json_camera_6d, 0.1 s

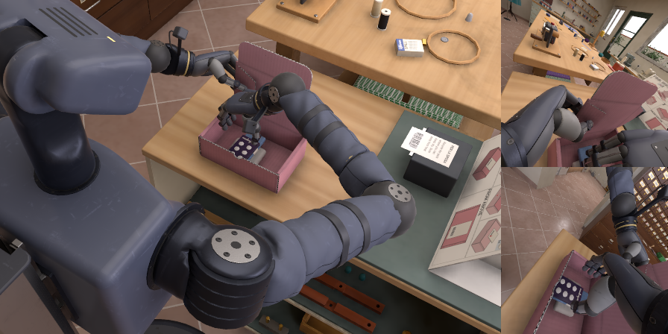R -24 -80 1216, -1 56 83, -81 -49 32, 65, tips 15 7 124, 21 87 125, 4 87 125, -12 87 122, -27 88 110. L -10 -196 1246, 75 66 3, -53 64 -56, 1, tips 15 -33 123, 21 -49 125, 4 -49 124, -12 -49 121, -28 -48 109. Base. Camera 1800, 3 -62 -78
{"right": {"position": [-0.024, -0.080, 1.216], "rotation": [-0.583, 0.668, -0.462, -0.812, -0.487, 0.321], "gripper": 0.065, "thumb": [0.015, 0.007, 0.124], "index": [0.021, 0.087, 0.125], "middle": [0.004, 0.087, 0.125], "ring": [-0.012, 0.087, 0.122], "little": [-0.027, 0.088, 0.110]}, "left": {"position": [-0.010, -0.196, 1.246], "rotation": [0.383, -0.406, -0.830, -0.534, 0.636, -0.557], "gripper": 0.001, "thumb": [0.015, -0.033, 0.123], "index": [0.021, -0.049, 0.125], "middle": [0.004, -0.049, 0.124], "ring": [-0.012, -0.049, 0.121], "little": [-0.028, -0.048, 0.109]}, "base": [0.000, 0.000, 0.000]}

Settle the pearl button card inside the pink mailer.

{"right": {"position": [-0.022, -0.075, 1.221], "rotation": [-0.570, 0.676, -0.467, -0.821, -0.477, 0.313], "gripper": 0.065, "thumb": [0.015, 0.007, 0.124], "index": [0.021, 0.087, 0.125], "middle": [0.004, 0.086, 0.125], "ring": [-0.012, 0.087, 0.122], "little": [-0.028, 0.090, 0.109]}, "left": {"position": [-0.010, -0.196, 1.246], "rotation": [0.384, -0.407, -0.829, -0.532, 0.636, -0.559], "gripper": 0.000, "thumb": [0.017, -0.066, 0.107], "index": [0.018, -0.025, 0.110], "middle": [0.005, -0.035, 0.115], "ring": [-0.011, -0.046, 0.120], "little": [-0.028, -0.047, 0.109]}, "base": [0.000, 0.000, 0.000]}
